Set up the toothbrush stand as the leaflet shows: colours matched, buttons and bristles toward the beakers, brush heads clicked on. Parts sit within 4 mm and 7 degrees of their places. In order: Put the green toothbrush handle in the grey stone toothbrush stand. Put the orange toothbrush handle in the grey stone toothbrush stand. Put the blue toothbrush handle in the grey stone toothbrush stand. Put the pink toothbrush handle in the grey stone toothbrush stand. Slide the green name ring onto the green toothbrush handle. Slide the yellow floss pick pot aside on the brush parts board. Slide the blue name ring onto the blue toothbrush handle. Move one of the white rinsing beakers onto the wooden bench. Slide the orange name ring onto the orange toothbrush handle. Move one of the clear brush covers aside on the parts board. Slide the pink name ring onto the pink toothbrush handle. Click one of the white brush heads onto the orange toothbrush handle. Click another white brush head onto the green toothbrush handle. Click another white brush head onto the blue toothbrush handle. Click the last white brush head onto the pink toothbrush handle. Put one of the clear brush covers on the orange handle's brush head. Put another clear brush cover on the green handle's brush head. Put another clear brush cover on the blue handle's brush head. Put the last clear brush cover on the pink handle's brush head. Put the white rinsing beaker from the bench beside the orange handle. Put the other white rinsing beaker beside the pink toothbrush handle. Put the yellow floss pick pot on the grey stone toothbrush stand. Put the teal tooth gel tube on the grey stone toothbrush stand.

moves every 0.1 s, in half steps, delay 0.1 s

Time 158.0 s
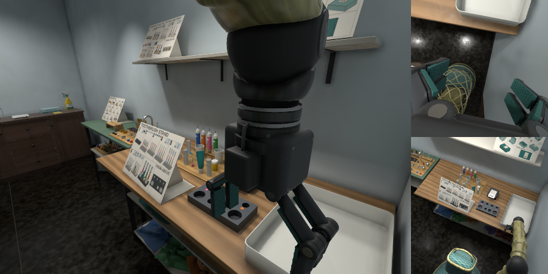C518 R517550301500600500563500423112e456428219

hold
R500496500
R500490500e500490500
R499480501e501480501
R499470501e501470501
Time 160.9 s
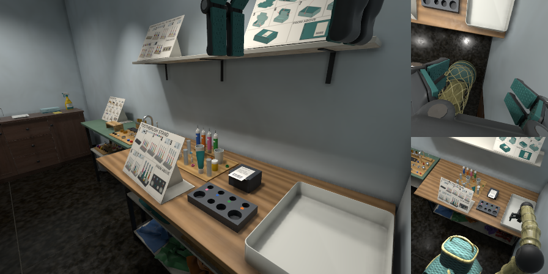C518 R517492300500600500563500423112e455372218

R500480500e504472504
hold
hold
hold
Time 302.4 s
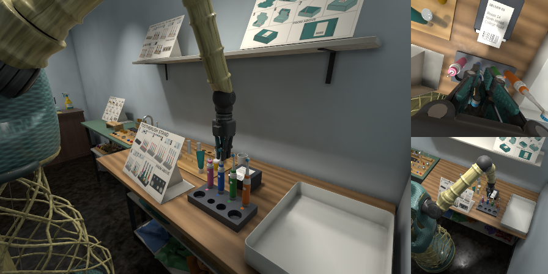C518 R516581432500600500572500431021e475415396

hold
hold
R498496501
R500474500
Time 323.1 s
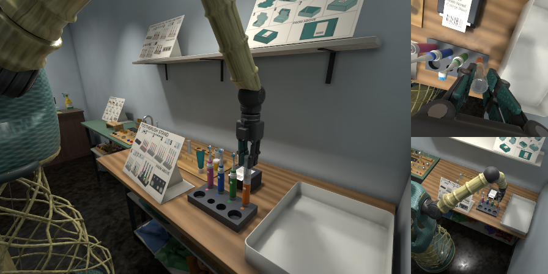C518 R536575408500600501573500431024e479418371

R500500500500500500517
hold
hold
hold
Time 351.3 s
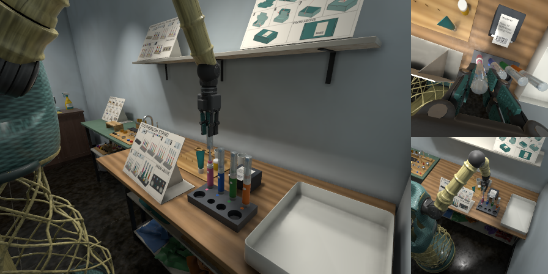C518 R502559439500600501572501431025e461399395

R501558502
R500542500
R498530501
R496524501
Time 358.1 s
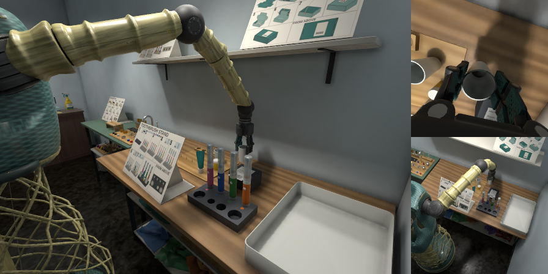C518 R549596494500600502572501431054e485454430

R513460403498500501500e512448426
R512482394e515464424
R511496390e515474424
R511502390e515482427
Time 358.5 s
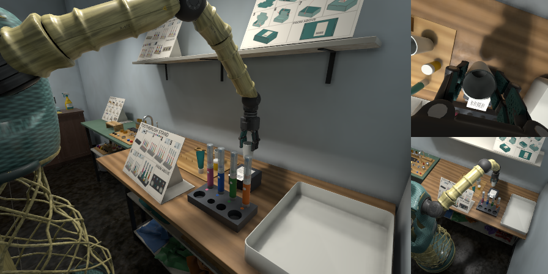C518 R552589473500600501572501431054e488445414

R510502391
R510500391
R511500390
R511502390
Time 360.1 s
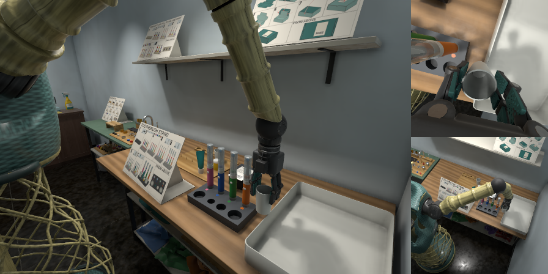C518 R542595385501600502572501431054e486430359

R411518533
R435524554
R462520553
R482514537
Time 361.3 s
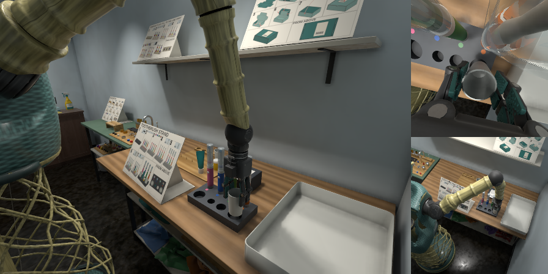C518 R525603394500600501572501431054e488432375

R497520502
R498510501
hold
hold
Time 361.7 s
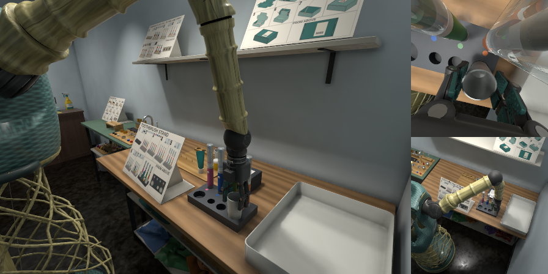C518 R524606396500600500572500431054e489435375

hold
hold
hold
R497510502
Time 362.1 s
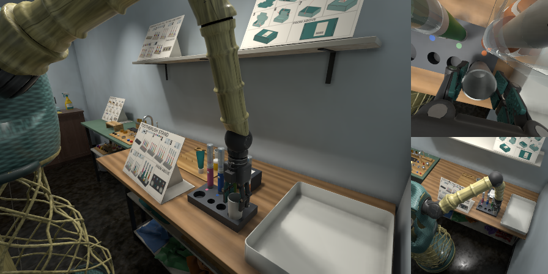C518 R525607395499600501572501431054e490436373

R497524502
R498526501
R502520499
R499512498
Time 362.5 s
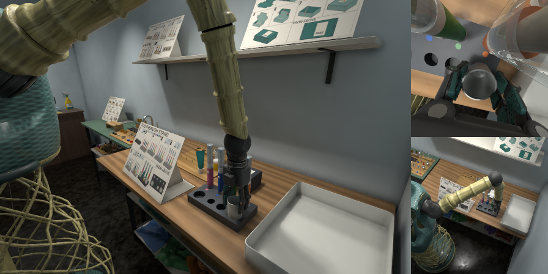C518 R524612395500600500572500431054e492440375

hold
hold
R500504500500498500518
hold
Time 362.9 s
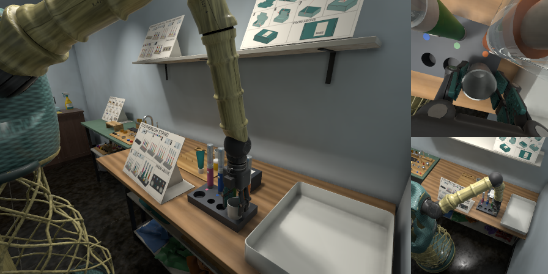C518 R524612395500600501572500431054e492440375

R500502500500500500500
hold
R497492502
R495468503
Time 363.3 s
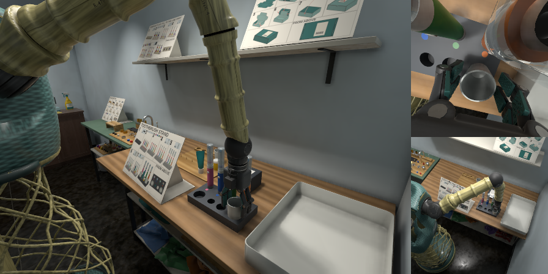C518 R524613395500600501572501431072e492440375

R493440505
R484416509
R473402514500502500500
R467396523
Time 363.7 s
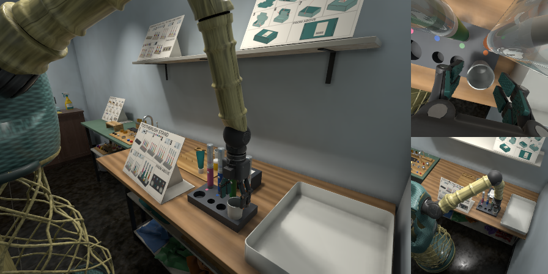C518 R521596397500600501572501431072e484425374

R464396529
R465400537
R469404543e443428498
R477412558e450440505
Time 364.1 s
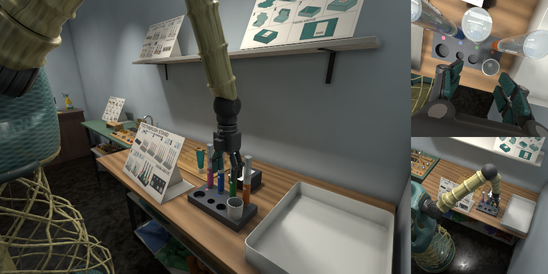C518 R515577403501600501572500431072e471407374

R488424574e459454521
R500448592
R510472605
R513494610
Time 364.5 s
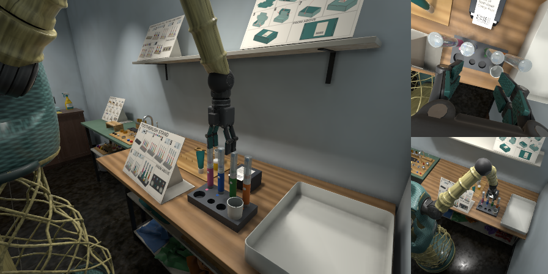C518 R513562420500600501572500430072e465401383

R515508609
R511520607
R510528605
R507538602
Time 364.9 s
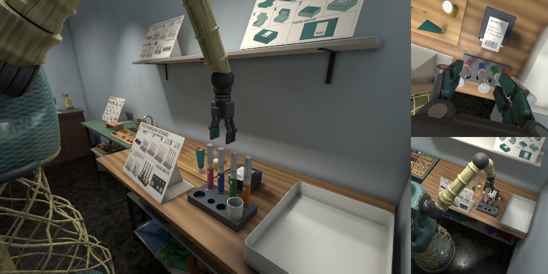C518 R516565444500600500572500430072e468407401

R505546601
R502552598
R503556595
R501554597502498499500
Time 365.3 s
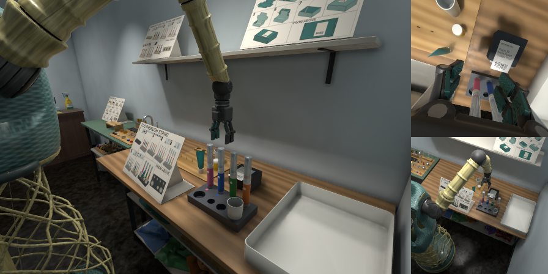C518 R517575466499600500572500430072e471419419

R501552597
R499550598
R499548598e506562564
R501550599
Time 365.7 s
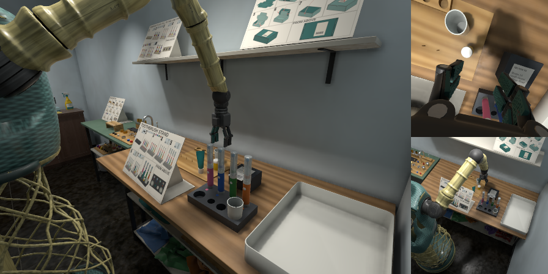C518 R516588490499600500572500431072e473432435

R500552595
R498550589
R499544579
R498532557
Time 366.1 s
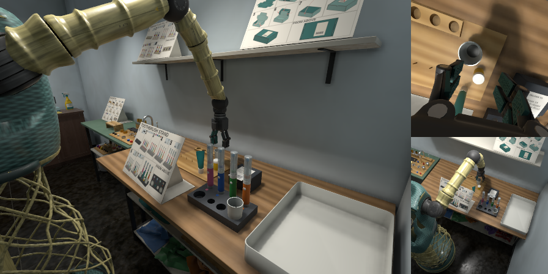C518 R516598508499600500572501431072e471447449

R501520536
R501508516
hold
hold
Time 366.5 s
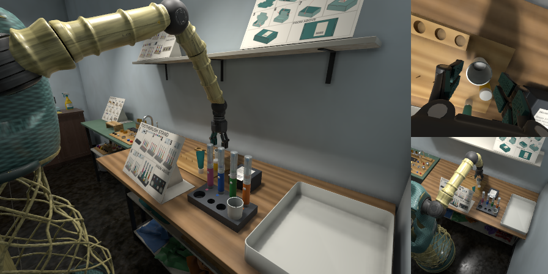C518 R516602515500600500572501431072e471451452

R501516502
R499536503
R498544501
R500540500
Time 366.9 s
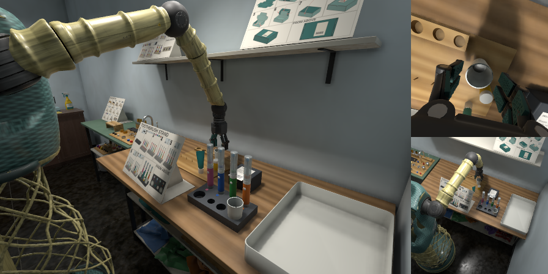C518 R516607515500600500572501431072e472456454

R500528500
R498518501
R498508501
hold
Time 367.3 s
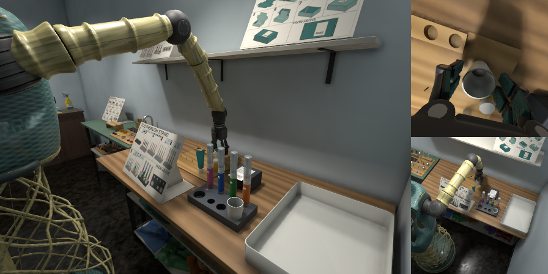C518 R516613515500600501572501431072e472460455

R499500498500500500460
R499500498500500500460
R500500500500500500460
R500498500500500500460
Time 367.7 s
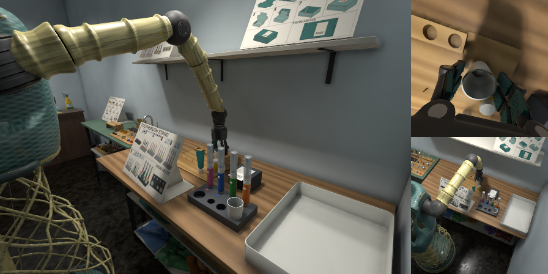C518 R516613515500600501572501431054e472460455

R498500501500500500490
R498500501500500500490
R499498498500500500490
hold
R500500500
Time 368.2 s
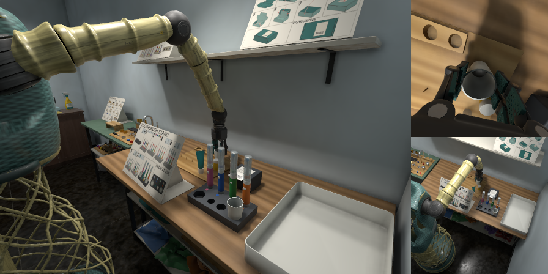C518 R516613515500600501572501431054e472460455

hold
hold
R498474497
R495446489
R488424469
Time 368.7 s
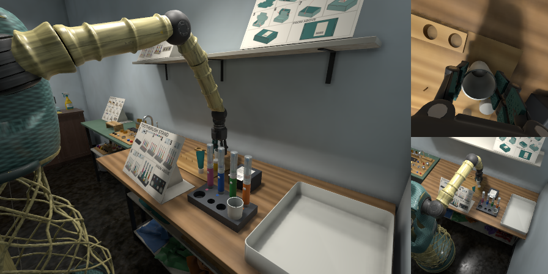C518 R516609514500600501572501431054e472454453

R481418448500502500500
R477418435
R474426428498500501500
R474432423
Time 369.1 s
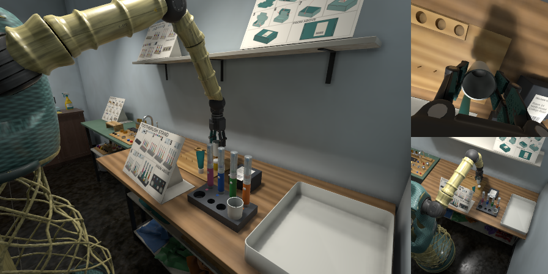C518 R512592503500600502572501431054e469434443

R473434422e487422439
R471436420e486426437
R472438417e483428436
R470438418e478430437
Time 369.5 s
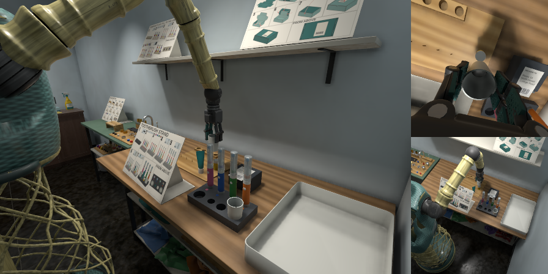C518 R505576483500600502572501431054e465417430

R468440418
R465442417
R460444418
R459452416
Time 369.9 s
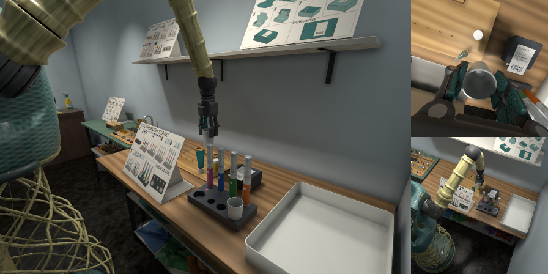C518 R499565467500600502572501431054e459402415

R457460413
R457480410
R461502408
R470534414
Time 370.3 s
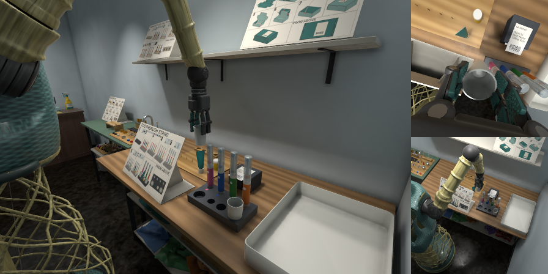C518 R489559445500600501572501431054e453394404

R479562424
R492582442
R501592456
R506598467
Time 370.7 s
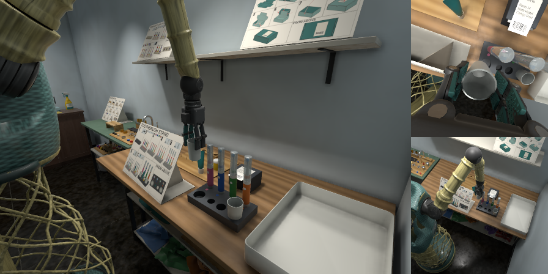C518 R487576432500600501572501431054e462402407

R509598474
R511590480
R513578484
R509556489
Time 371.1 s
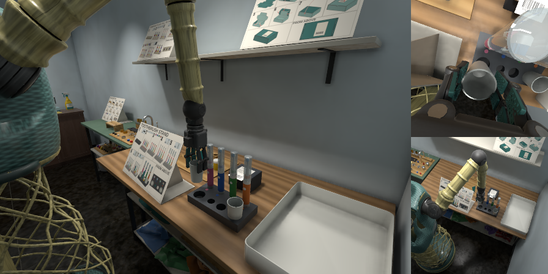C518 R489596427499600501572501431054e474419414

R505534494
R501516497
hold
hold
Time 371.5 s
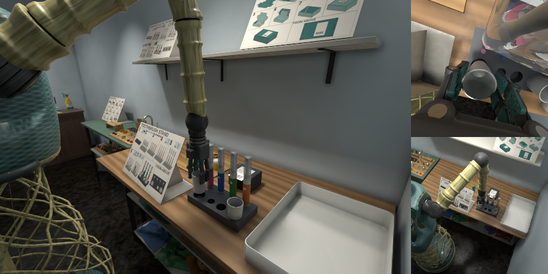C518 R490601426500600501572501431054e477424415

hold
R500514500
R498528501
R498528501
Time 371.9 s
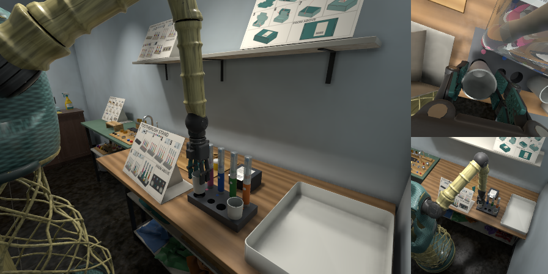C518 R490603426500600501572501431054e478427417

R500520500
hold
R498500501
hold
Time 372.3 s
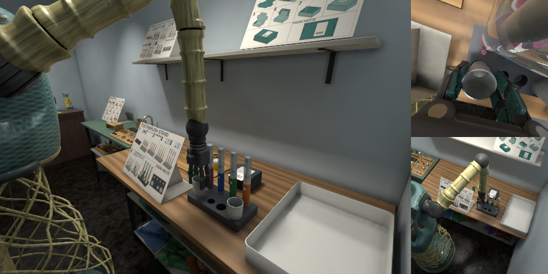C518 R490607426500600501572501431054e479429418

hold
R498514501
R500526500
R500526500
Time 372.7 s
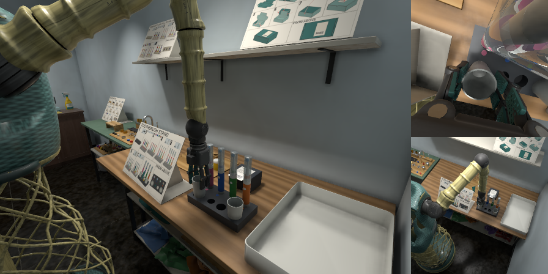C518 R490610426500600501572501431054e480432420

R500520500
hold
R497502499
hold
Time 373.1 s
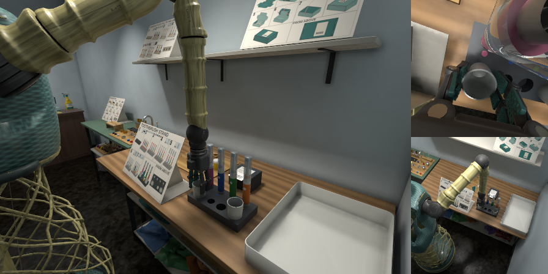C518 R490612426500600501572501431054e481435421

hold
hold
hold
R500500500500498500518
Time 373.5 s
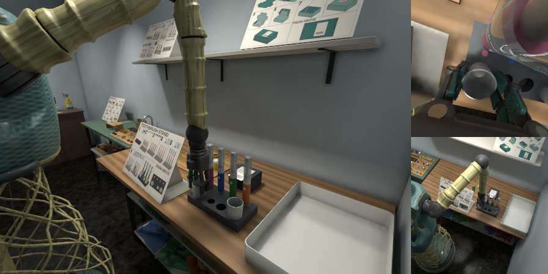C518 R490612426500600501572501431054e481435421

hold
hold
hold
R498484501
